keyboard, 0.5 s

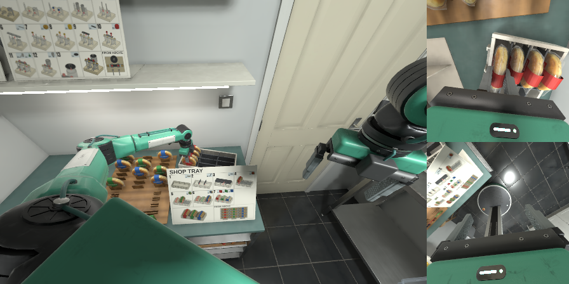R 272 283 171, 0 100 0, 90 0 -44, 110. L -159 701 592, 0 100 -3, 20 3 98, 22. Base. Head 26 43. Camera 808, 0 68 73, 100 0 0

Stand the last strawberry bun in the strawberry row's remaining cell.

L> f18 x3
